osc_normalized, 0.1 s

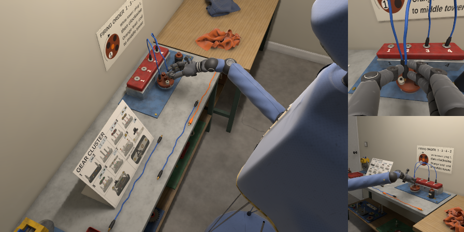R 908 -241 918, 77 44 -45, 44 -89 -12, 7, tips 0 -17 176, 15 11 177, -15 14 178. Base. Camera 3 592 2148, 43 -41 -80, -70 -72 -1

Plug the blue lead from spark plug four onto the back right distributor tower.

[0.075, -0.020, 0.003, 0.032, -0.085, 0.121, 1.00, 0.000, 0.000, 0.000, 0.000, 0.000, 0.000, 0.000, 0.000, 0.000, 0.000, 0.000, 0.000]
